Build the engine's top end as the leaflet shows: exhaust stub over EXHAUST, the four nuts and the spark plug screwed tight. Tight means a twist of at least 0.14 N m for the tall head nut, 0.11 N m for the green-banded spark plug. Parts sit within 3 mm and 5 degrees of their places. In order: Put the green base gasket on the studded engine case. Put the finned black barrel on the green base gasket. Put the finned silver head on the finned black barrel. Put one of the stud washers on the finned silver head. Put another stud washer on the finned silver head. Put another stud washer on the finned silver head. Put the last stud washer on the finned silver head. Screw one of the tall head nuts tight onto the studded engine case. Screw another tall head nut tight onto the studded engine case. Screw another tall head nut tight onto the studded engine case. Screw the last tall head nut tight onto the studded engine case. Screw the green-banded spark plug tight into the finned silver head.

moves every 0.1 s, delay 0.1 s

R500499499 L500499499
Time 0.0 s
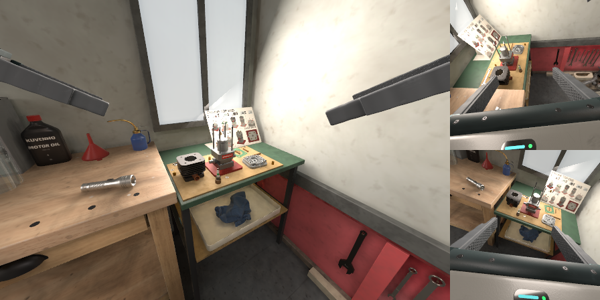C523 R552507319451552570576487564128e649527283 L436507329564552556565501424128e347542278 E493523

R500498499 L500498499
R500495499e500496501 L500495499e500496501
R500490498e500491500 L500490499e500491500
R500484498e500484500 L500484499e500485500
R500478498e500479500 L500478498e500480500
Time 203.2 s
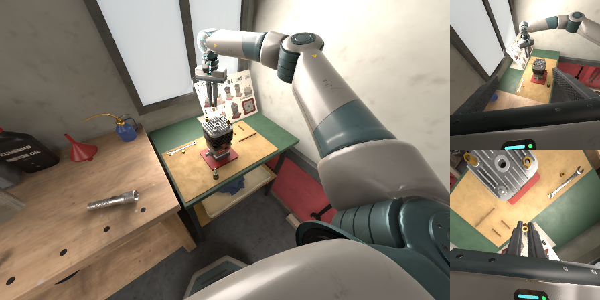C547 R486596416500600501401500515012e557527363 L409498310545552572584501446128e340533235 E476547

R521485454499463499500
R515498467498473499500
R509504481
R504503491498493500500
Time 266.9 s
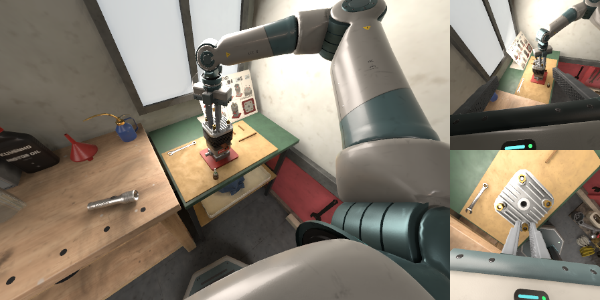C547 R488599375500600500598500480021e570515358 L409498310545552572584501446128e339532235 E476547

R501500499500428500500
R501499499500429500500
R501499499500429500500e501513504
R501499499500429500500
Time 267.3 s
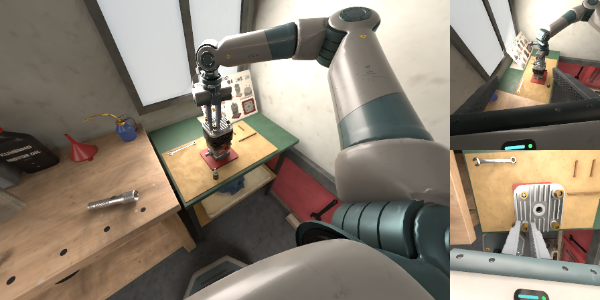C547 R487599375500600500583500556021e571519359 L409498310545552572584501446128e339533235 E476547

R501499500500428500500
R501499499500428500500e500511503
R501499499500429500500
R501500499500429500500
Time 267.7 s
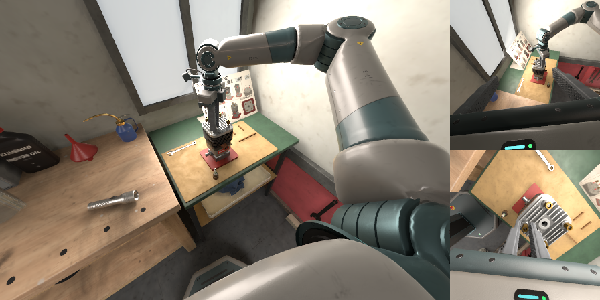C547 R488599375500600500516499599021e571523360 L409498310545552572584501446128e339533235 E476547

R501500499500429500500e499510503
R501499500500428500500
R501499499500428500500
R501499499500429500500
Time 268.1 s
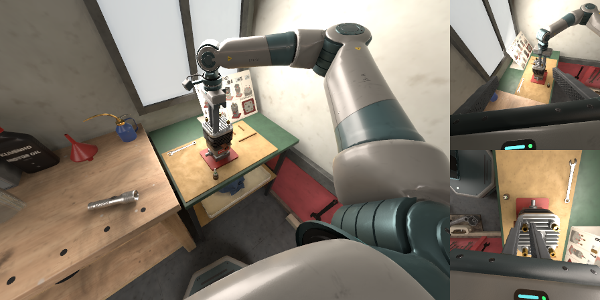C547 R488599375500600500440500580021e572526361 L409498310545552572584501446128e339533235 E476547

R501499499500429500500e498508502
R501500499500429500500
R501500499500428500500
R501499499500428500500
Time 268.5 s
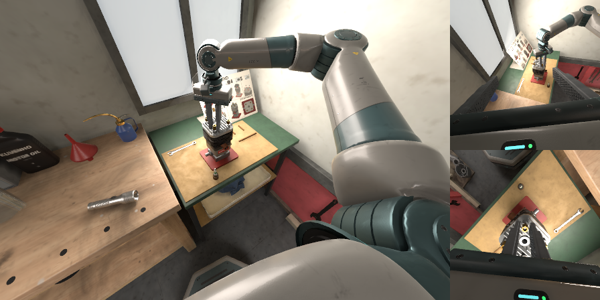C547 R488599375500600500401500512021e572529361 L409498310545552572584501446128e339533235 E476547

R501499500500428500500e497507502
R501499499500432499500
R501499499500451500500
hold
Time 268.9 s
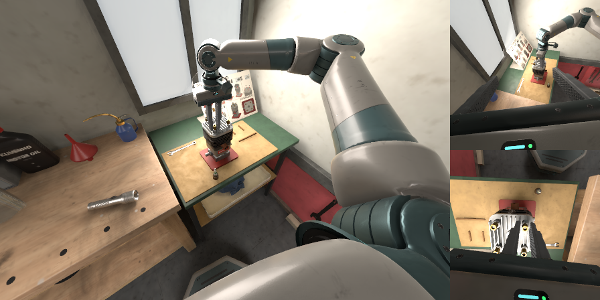C547 R488599375500600500419500442021e572531362 L409498310545552572584501446128e339533235 E476547

hold
R501499499501497500500
hold
hold
